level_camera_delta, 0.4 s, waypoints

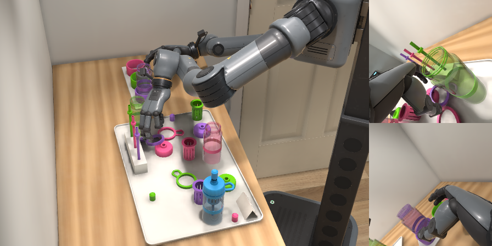R -98 1081 1624, -57 25 -78, -81 0 59, 75, tips 17 1 123, 28 93 125, 6 93 125, -13 40 67. L -100 1119 1314, 11 98 -19, 42 13 90, 67, tips 17 -5 123, 27 -88 125, 6 -89 125, -13 -40 67. Camera 1183, 0 64 77, 100 0 0

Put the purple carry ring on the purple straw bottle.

R500500500500500500499t500500500i500500500m500500500r500500500 L499530499502501501499t500500500i500500500m500500500r500500500
